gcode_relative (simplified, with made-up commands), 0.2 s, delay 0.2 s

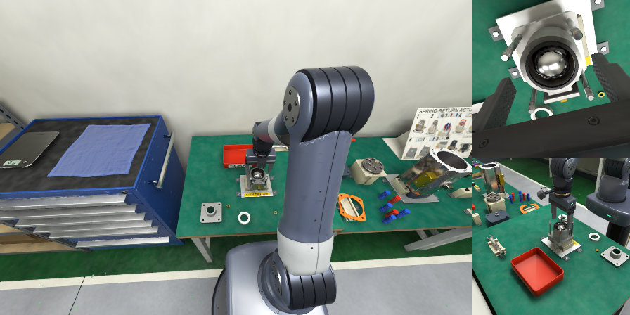R 457 30 136, 0 0 -100, 0 -100 0, 86. Base. Head -3 50. Camera 18 150 753, 64 -3 -77, -5 -100 0

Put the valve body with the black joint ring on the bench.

G91 G1 X0.8 Y0.6 Z-24.0
